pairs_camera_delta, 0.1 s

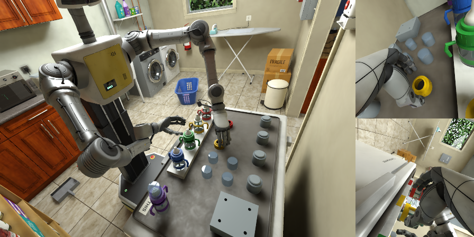R 24 58 935, 97 22 -5, 18 -62 77, 78, tips 11 4 134, 25 98 135, 7 98 135, -11 98 132. L 209 102 815, 15 79 60, -10 -59 80, 67, tips 12 -9 134, 24 -92 136, 6 -92 135, -12 -93 131. Base. Camera 658, -16 -79 -60

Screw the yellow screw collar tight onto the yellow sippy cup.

R: position x=+0 y=+0 z=+0 grip=+1 thumb thumb_x=+1 thumb_y=+1 thumb_z=+0 index index_x=+0 index_y=+0 index_z=+0 middle middle_x=+0 middle_y=+0 middle_z=+0 ring ring_x=+0 ring_y=+0 ring_z=+0 | L: position x=+2 y=+5 z=+4 rotation rx=-2.1 ry=-8.5 rz=-6.7 grip=+1 thumb thumb_x=+0 thumb_y=+0 thumb_z=+0 middle middle_x=+0 middle_y=+1 middle_z=+0 ring ring_x=+0 ring_y=+0 ring_z=+0 | base forward=+0 left=+0 turn_left=+0.0
